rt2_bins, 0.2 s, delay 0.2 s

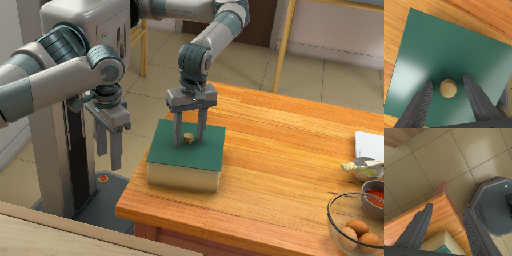R 386 -448 161, -1 0 -100, -89 46 1, 56. L 500 -215 101, 0 0 -100, -71 -71 0, 56. Base. Camera 886 -1200 917, -29 75 -59, 91 40 7

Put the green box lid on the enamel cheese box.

0 128 128 128 128 128 128 144 127 130 145 128 128 128 143 128 128 128
